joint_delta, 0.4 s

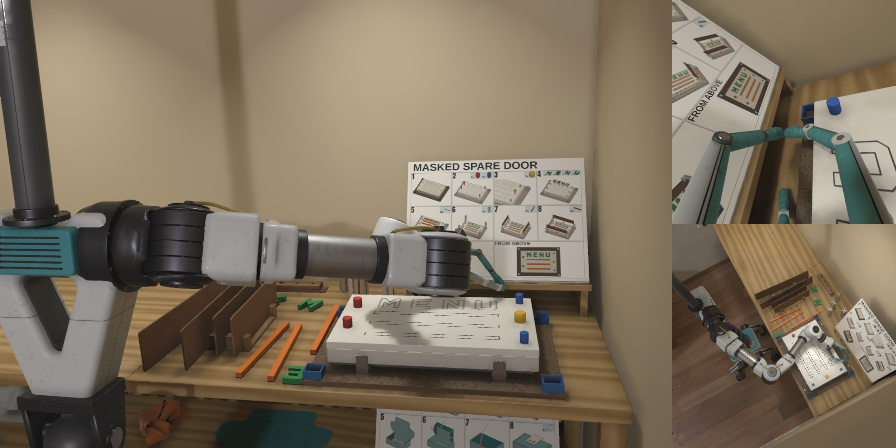R joints 68 69 -84 98 18 -84 -103, 646 -655 90, 40 -77 -50, -63 17 -76, 60, tips 0 -7 200, 6 3 200, -83 47 200. Torso joints 315. Base. Camera -780 -635 609, 94 23 -25, 22 -97 -6

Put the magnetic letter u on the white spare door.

R509503507507506491488499t500500500i499500499m500501500 B500500500
